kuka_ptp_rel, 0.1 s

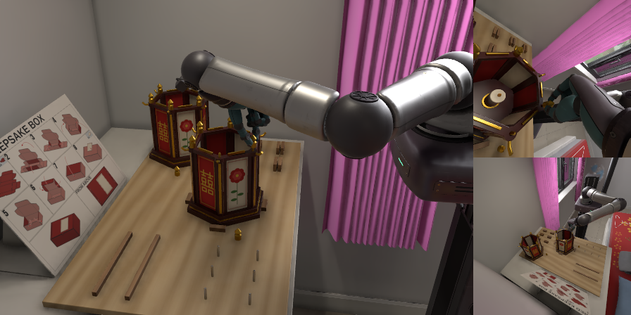R joints -51 88 -92 86 44 99 78, 471 -26 237, -25 3 -97, -51 -85 11, 2, tips 15 34 124, 16 58 125, 7 45 63, -10 42 56, -21 39 53. Torso joints 830. Base. Camera 382 906 696, 12 -87 -48, -99 -13 0

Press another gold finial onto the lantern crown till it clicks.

PTP_REL {A1 0.12, A2 0.10, A3 0.14, A4 -0.16, A5 0.11, A6 -0.06, A7 0.13}
GRIP(0.1)
